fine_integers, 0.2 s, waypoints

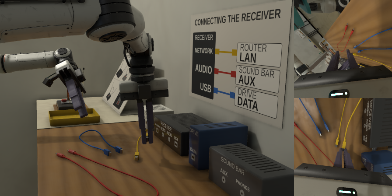R 586 -76 68, 7 -3 -100, 86 -51 8, 7. L 476 122 130, -14 -82 -56, 59 38 -71, 30. Camera 80 -775 338, 58 80 -18, 81 -58 0
58577,-7640,6767,26748,15222,630,682,47629,12179,12965,9286,24636,-13733,3043

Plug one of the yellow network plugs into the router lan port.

57792,-5018,7724,24183,17314,1841,22,47632,12194,12956,9285,24634,-13728,3043
